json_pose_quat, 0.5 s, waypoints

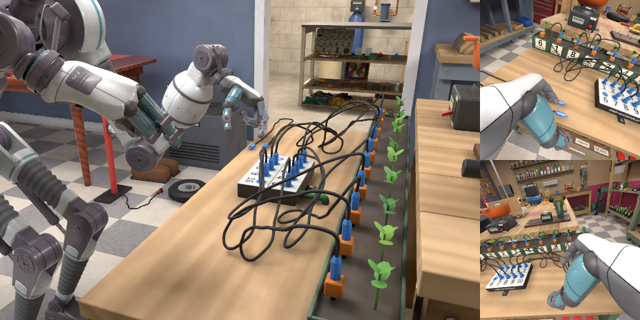R 702 -296 196, 17 62 -76, 97 -25 1, 50, tips 21 9 154, 21 106 155, 9 55 93. L 674 207 55, 18 -64 -75, -84 -50 23, 50, tips 21 -10 153, 21 -106 154, 9 -54 93. Base. Camera 1084 -857 409, -35 86 -37, 93 37 0
{"right": {"position": [0.702, -0.296, 0.196], "rotation": [0.207, -0.741, -0.576, -0.275], "gripper": 0.050, "thumb": [0.021, 0.009, 0.154], "index": [0.021, 0.106, 0.155], "middle": [0.009, 0.055, 0.093]}, "left": {"position": [0.674, 0.207, 0.055], "rotation": [0.261, 0.831, -0.427, 0.241], "gripper": 0.050, "thumb": [0.021, -0.010, 0.153], "index": [0.021, -0.106, 0.154], "middle": [0.009, -0.054, 0.093]}, "base": [0.000, 0.000, 0.000]}

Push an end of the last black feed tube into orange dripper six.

{"right": {"thumb": [0.022, 0.009, 0.153], "middle": [0.009, 0.055, 0.092]}, "left": {"position": [0.674, 0.210, 0.038], "rotation": [0.260, 0.831, -0.428, 0.241]}}
